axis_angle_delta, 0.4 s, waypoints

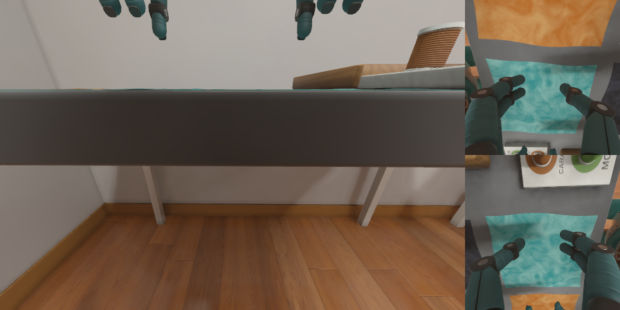R 389 -93 79, -1 -1 -100, -100 -1 1, 55, tips 0 -37 146, 12 35 146, -12 35 146. L 395 99 79, 0 0 -100, 100 -3 0, 55, tips 0 37 145, 12 -35 146, -12 -35 147. Base. Head 0 23. Camera 176 0 1, 92 0 -39, 0 -100 0

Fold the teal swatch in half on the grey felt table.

right position: 0.0 -0.8 -6.2; rotation: 0.01 0.00 -1.00 0.5; thumb: 0.0 0.0 0.0; index: 0.0 0.0 0.0; middle: 0.0 0.0 0.0
left position: -0.1 -0.1 -6.1; rotation: 0.03 0.09 1.00 1.8; gripper: 5.5; thumb: 0.0 0.0 0.0; index: 0.0 0.0 0.0; middle: 0.0 0.0 0.0
base: 0.0 0.0 0.0
